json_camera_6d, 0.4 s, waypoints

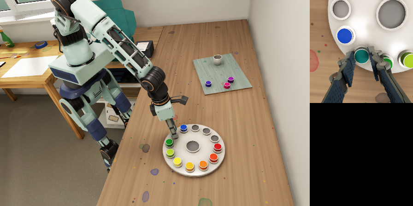R 79 115 891, 31 69 65, 12 65 -75, 28. Base. Camera 745, -17 -72 -67
{"arm": {"position": [0.079, 0.115, 0.891], "rotation": [0.944, -0.308, -0.117, 0.120, 0.652, -0.749], "gripper": 0.028}, "base": [0.000, 0.000, 0.000]}

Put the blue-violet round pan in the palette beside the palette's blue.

{"arm": {"position": [0.079, 0.114, 0.890], "rotation": [0.943, -0.313, -0.110, 0.128, 0.650, -0.749], "gripper": 0.043}, "base": [0.000, 0.000, 0.000]}
